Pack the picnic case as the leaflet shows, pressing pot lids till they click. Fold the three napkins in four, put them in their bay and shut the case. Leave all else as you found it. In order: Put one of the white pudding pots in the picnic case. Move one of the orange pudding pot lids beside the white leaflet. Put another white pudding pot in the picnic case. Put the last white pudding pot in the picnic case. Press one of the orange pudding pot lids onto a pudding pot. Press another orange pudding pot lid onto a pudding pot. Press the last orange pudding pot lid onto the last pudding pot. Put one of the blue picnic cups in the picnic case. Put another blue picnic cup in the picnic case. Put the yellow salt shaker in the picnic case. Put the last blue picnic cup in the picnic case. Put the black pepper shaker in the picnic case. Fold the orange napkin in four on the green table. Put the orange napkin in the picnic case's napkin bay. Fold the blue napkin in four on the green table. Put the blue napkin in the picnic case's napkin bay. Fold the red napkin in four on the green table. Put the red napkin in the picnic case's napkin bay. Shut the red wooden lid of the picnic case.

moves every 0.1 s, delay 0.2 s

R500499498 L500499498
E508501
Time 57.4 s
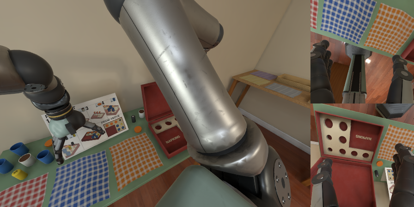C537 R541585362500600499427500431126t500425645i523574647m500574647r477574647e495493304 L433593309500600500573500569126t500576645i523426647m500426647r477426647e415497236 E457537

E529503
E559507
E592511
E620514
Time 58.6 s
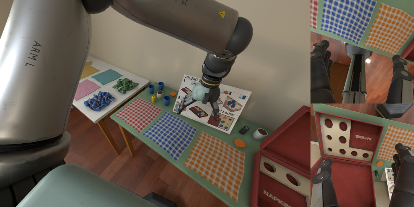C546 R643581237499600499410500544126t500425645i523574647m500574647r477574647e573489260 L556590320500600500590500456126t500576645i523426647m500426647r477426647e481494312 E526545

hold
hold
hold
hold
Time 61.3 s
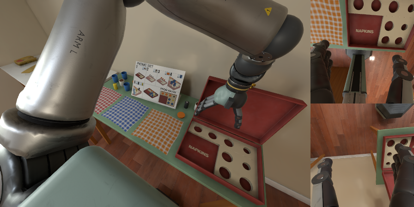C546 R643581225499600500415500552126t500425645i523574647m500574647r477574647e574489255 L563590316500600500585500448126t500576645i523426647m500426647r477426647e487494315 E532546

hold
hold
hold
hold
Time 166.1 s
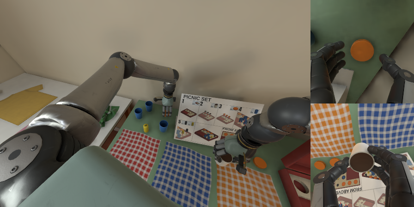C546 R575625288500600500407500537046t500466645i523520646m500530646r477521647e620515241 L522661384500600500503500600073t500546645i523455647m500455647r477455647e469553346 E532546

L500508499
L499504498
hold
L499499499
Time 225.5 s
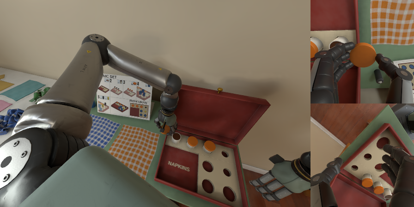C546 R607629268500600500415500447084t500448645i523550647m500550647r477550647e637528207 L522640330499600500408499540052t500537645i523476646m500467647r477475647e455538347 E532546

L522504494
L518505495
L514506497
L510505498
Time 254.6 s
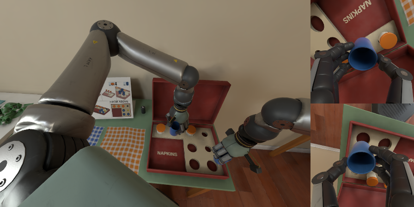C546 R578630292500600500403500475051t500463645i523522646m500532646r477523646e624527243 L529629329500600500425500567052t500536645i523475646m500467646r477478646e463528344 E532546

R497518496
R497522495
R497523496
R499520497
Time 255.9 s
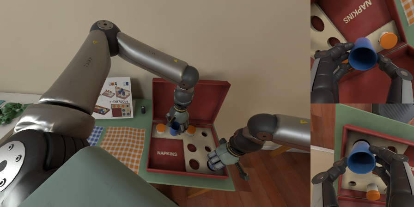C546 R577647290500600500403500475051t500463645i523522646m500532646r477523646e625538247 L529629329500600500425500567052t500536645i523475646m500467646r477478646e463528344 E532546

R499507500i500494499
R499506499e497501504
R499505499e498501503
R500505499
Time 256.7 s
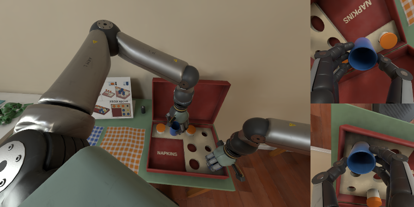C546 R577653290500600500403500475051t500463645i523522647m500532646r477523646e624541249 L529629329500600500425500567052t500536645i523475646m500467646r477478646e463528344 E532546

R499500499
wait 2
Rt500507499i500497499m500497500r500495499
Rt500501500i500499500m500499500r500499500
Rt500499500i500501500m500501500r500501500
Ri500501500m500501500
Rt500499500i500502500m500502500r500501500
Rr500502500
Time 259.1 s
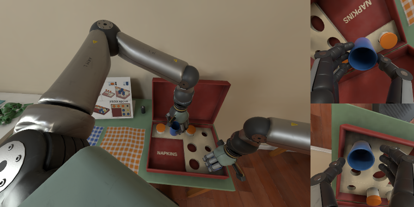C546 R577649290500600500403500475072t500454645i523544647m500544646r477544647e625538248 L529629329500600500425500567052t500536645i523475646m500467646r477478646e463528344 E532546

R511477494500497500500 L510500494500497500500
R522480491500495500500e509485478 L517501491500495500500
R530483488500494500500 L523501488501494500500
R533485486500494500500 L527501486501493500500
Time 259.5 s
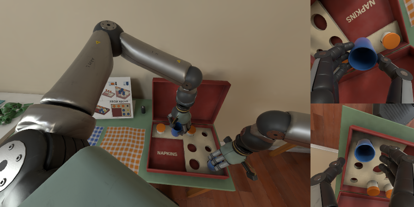C546 R582639288500600500404500471072t500454645i523544647m500544646r477544647e628532240 L534629327500600500422500563052t500536645i523475646m500467646r477478646e468529343 E532546

R532485486500493499500 L530501485500491500500
R528487488500494499500 L530502484500491500500
R521489491499495500500 L529503485501491499500
R515491493499497499500 L525505487501492499500e526505491
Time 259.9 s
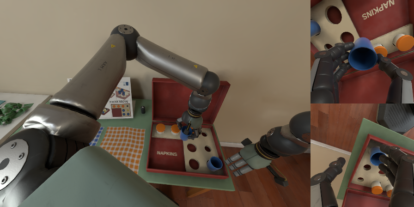C546 R596633283499600501408500462072t500454645i523544647m500544646r477544647e633529227 L546630321499600500415499553052t500536645i523475646m500467646r477478646e481531340 E532546

R510493495500498499500 L519508488500494499500e523506491
R504497497 L512507491500496500500
L508504494500497500500
R499499500 L503502497500498499500
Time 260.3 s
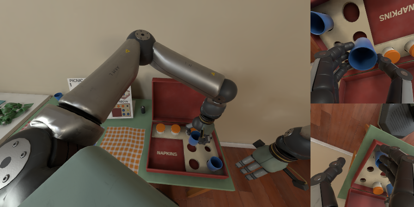C546 R601630281500600500409500458072t500454645i523544647m500544646r477544647e634528221 L556633316499600500410499544052t500536645i523475646m500467646r477478646e491533337 E532546

hold
hold
L499499499
hold
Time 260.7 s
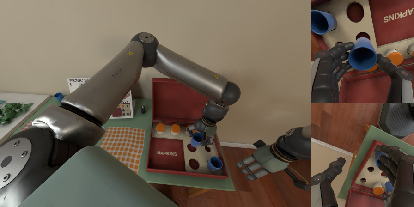C546 R601630281500600500409500458072t500454645i523544647m500544646r477544647e634528221 L557634315500600500410500543052t500536645i523475646m500467646r477478646e492534336 E532546

hold
L498504500
L498510500
L498514500
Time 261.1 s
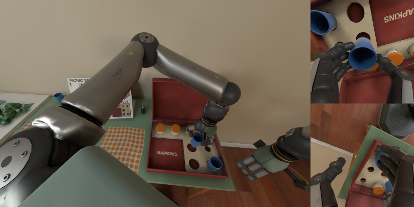C546 R601630281500600500409500458072t500454645i523544647m500544646r477544647e634528222 L557635315500600500410500543052t500536645i523475646m500467646r477478646e492535337 E532546

L499516500
L498515500
L498514500
L498511500
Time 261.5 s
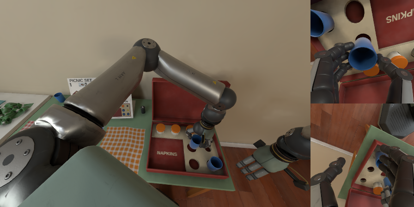C546 R601630281500600500409500458072t500454645i523544647m500544646r477544647e634528221 L557642316500600500410500543052t500536645i523475646m500467646r477478646e493539337 E532546

L498509499
hold
L499501500
hold
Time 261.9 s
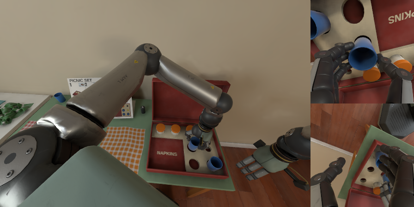C546 R601630281500600500409500458072t500454645i523544647m500544646r477544647e634528221 L557646316500600500410500543052t500536645i523475646m500467646r477478646e494542337 E532546

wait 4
L498499500
hold
hold
hold
L498502499
L498506499
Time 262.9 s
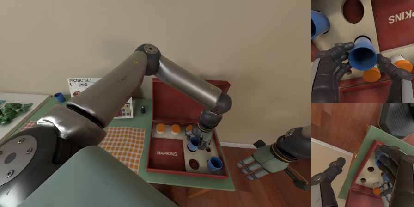C546 R601630281500600500409500458072t500454645i523544647m500544646r477544647e634528221 L557646316500600500410500543052t500536645i523475646m500467646r477478646e494542337 E532546

L499507499
L499506500
L498505500
L498505499
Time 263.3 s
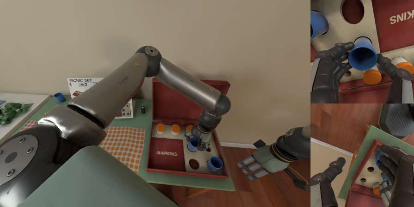C546 R601630281500600500409500458072t500454645i523544647m500544646r477544647e634528221 L557649316500600500410500543052t500536645i523475646m500467646r477478646e494544337 E532546

L498505499
L499505500
L499505500e505501497
L499505499e502501499
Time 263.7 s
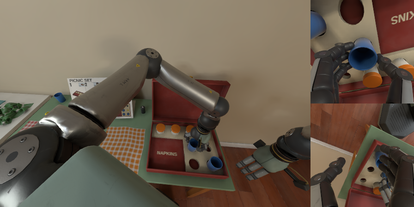C546 R601630281500600500409500458072t500454645i523544647m500544646r477544647e634528221 L557652316500600500410500543052t500536645i523475646m500467646r477478646e494546337 E532546

Re499498502
hold
hold
hold
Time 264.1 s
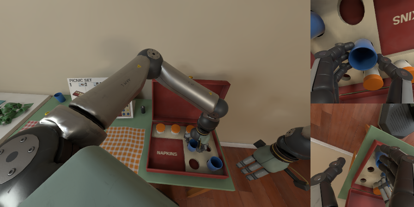C546 R601630281500600500409500459072t500454645i523544647m500544646r477544647e634528222 L557653316500600500410500543052t500536645i523476646m500467646r477478646e495546337 E532546

Lt500490499i500506499m500505500r500506499
Lt500497500i500502500m500502500r500502500
Lt500501500i500499500m500499500r500499500
hold
Li500499500m500499500r500499500
Lt500501500i500499500m500499500r500499500
Lt500503500i500497500m500497500r500497500
Lt500507500i500490500m500493500r500490500
Lt500510500i500483500m500490500r500483500
Lt500509500i500484500m500491500r500482500
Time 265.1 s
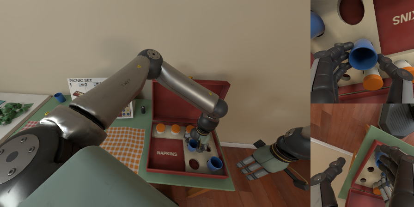C546 R601630281500600500409500458072t500454645i523544647m500544646r477544647e634528222 L557653316500600500410500543058t500540645i523473647m500464646r477475647e495546337 E532546

Lt500505500i500490500
Lt500501500m500498500
Lt500499500m500501500
Lt500498500m500501500
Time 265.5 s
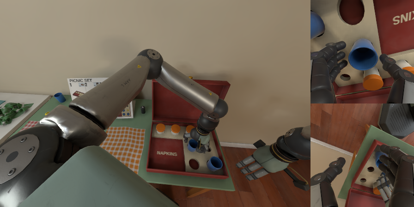C546 R601630281500600500409500458072t500454645i523544647m500544646r477544647e634528222 L557653316500600500410500543075t500548645i523457647m500455646r477457647e495546337 E532546

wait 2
L499493500
L498487500
L497480500
L496476500500502500500
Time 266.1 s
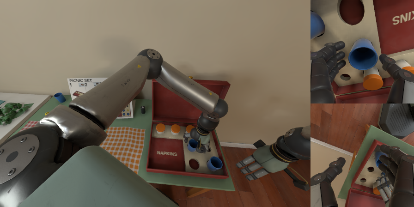C546 R601630281500600500409500458072t500454645i523544647m500544646r477544647e634528222 L557651316500600500410500543073t500546645i523457647m500456646r477456647e494544337 E532546

L492476503500505500500
L485479507500508500500
L479481510499512500500
L473485512499515501500
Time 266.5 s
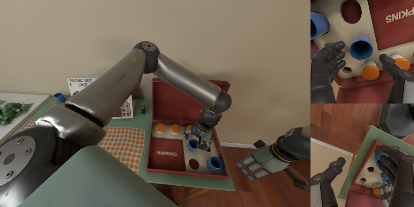C546 R601630281500600500409500458072t500454645i523544647m500544646r477544647e634528222 L554642317500600501412500547073t500546645i523457647m500456646r477456647e489538339 E532546

L471487513500516501500e475485506
L470486513500516500500e471485506
L471487512500516500500e471487505
L473488512500515500500
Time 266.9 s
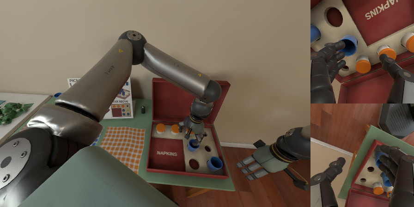C546 R601630281500600500409500458072t500454645i523544647m500544646r477544647e634528221 L543635322500600500425500566073t500546645i523457647m500456646r477456647e477531342 E532546

L478489510500513500500
L481491508500510501500
L486494506500507501500
L491496504500505500500
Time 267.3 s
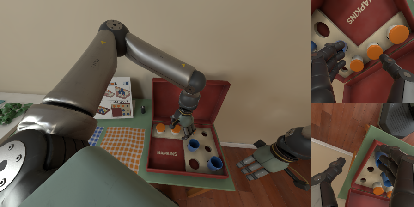C546 R601630281500600500409500458072t500454645i523544647m500544646r477544647e634528221 L533630327500600500441500581073t500546645i523457647m500456646r477456647e466527343 E532546

L495498501
L498498499500501500500
L499499499
hold
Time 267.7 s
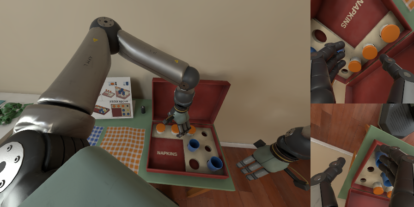C546 R601630281500600500409500458072t500454645i523544647m500544646r477544647e634528221 L529629329500600500446500584073t500546645i523457647m500456646r477456647e463526343 E532546

hold
hold
B499503501
B498510504
B495520509
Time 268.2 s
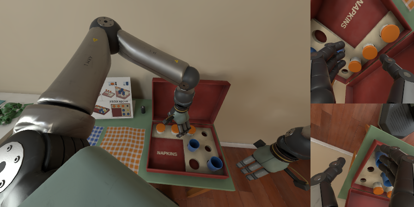C546 R601630281500600500409500458072t500454645i523544647m500544646r477544647e634528222 L529629329500600500446500584073t500546645i523457647m500456646r477456647e463526343 E532546

B493530514
B490539519
B488547523
B486555526
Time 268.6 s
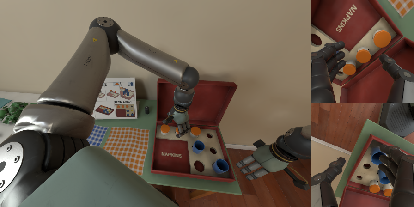C546 R600630281500600500409500458072t500454645i523544647m500544646r477544647e630528224 L528629329500600500446499584073t500546645i523457647m500456646r477456647e458526344 E532546

B485559527
B483562529
L499499499 B483564530
B484563530
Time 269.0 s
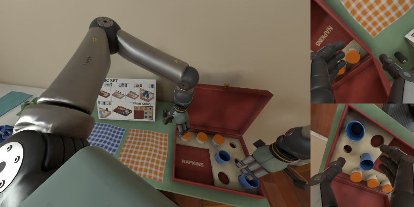C546 R601630281500600500409500458072t500454645i523544647m500544646r477544647e630528224 L529629329500600500446500584073t500546645i523457647m500456646r477456647e458526344 E532546

B484562530
B484558528
B486553526
B488546522
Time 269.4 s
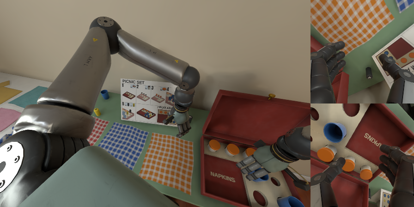C546 R602630280500600500409500458072t500454645i523544647m500544646r477544647e631528223 L530629329500600500446500584073t500546645i523457647m500456646r477456647e460526343 E532546

B490538518
B493529514
B495520510
B498510505
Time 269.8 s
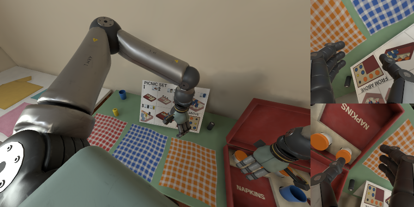C546 R602630280500600500409500458072t500454645i523544647m500544646r477544647e634528222 L530629329500600500446500584073t500546645i523457647m500456646r477456647e463526343 E532546

B501506504
B503513509
B505525518
B506537526
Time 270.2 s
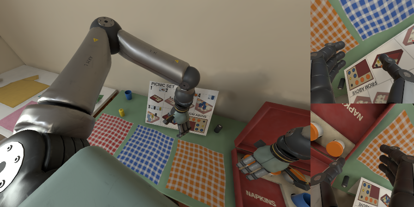C546 R601630281500600500409500459072t500454645i523544647m500544646r477544647e633528224 L530629329500600500446500584073t500546645i523457647m500456646r477456647e462526344 E532546

B508547534
B509555540
B510559543
B510561544
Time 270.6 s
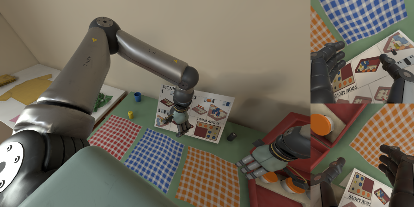C546 R600630281500600500409500458072t500454645i523544647m500544646r477544647e630528228 L528629330500600500446500584073t500546645i523457647m500456646r477456647e457526345 E532546

B510563546
B509559543
B509555540
B508549536
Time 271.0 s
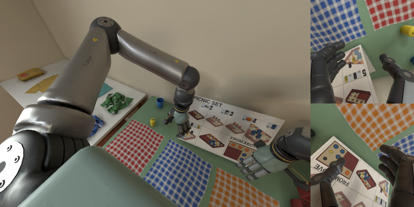C546 R601630280500600500409500458072t500454645i523544647m500544646r477544647e631528225 L529629329500600500446500584073t500546645i523457647m500456646r477456647e459526344 E532546

B507540530
B505528521
B503517512
hold
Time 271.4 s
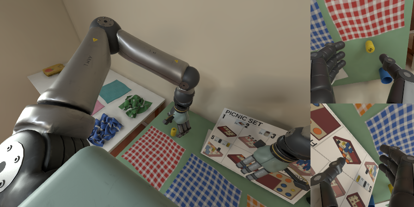C546 R602630280500600500409500458072t500454645i523544647m500544646r477544647e635528222 L530629328501600500446500584073t500546645i523457647m500456646r477456647e463526342 E532546

hold
hold
hold
hold
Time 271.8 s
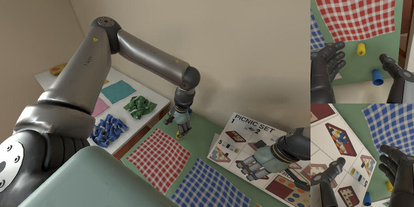C546 R602630281500600500409500459072t500454645i523544647m500544646r477544647e634528221 L530629329500600500446500584073t500546645i523457647m500456646r477456647e464526343 E532546

hold
hold
hold
hold
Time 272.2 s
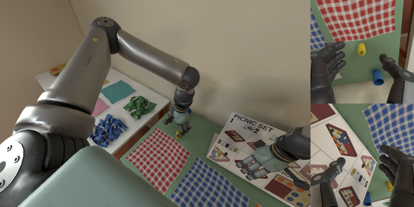C546 R601630281500600500409500458072t500454645i523544647m500544646r477544647e634528221 L530629329500600500446500584073t500546645i523457647m500456646r477456647e464526343 E532546

hold
R493499503t500502500i500498500m500497500r500498500 L502500505t500502500i500497500m500498500r500497500
R487499508500501500500t500505500i500496500m500495500r500495500 L505500511t500503500i500495500m500496500r500496500
R480500513m500495500 L507501516500501500500i500496500
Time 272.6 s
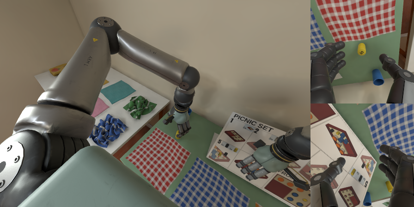C546 R601630281500600500409500459072t500454645i523544647m500544646r477544647e634528223 L530629329500600500446500584073t500546645i523457647m500456646r477456647e464526343 E532546

R475500516500501500500t500505500i500495500m500496500r500496500 L510501521500502500500m500498500
R469500519500502500500t500503500i500499500m500498500r500499500 L514501527t500502500
R465501522500502500500t500507499i500496499m500496500r500496500e483499537 L516502531500501500500
R462500524500502500500t500501500i500500499m500500501r500499500e479498539 L517502533500502500500
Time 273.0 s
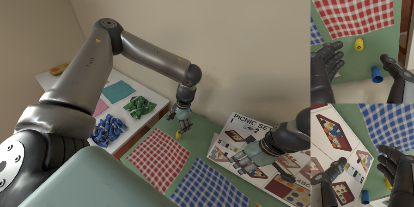C546 R592630287500600500408500460063t500459645i523540647m500539646r477539647e630527234 L534629337500600500448500585078t500549645i523453647m500452647r477452647e467528343 E532546

R461500524500502500500t500505500i500497500m500497500r500497500e478501538 L518501534500502499500
R463501524500502500500t500498500i500500501m500501500r500501500e477501535 L518502534501502499500
R464502524501503501500i500500501 L519502534501502500500
R465503526501503501500t500498500m500501500r500501500 L520504533501502500500
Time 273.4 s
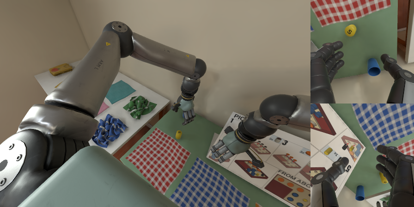C546 R576631297500600500407500463057t500462645i523538646m500538647r477537647e619527250 L542630352500600499450501586079t500550645i523453647m500452647r477452647e475530341 E532546

R466504528500502500500 L521507531501502500500
R467505528500502500500i500500499 L520511529500502500500
R467505529501503500500 L519513526500502499500
R469507529501503500500e468508526 L516513521
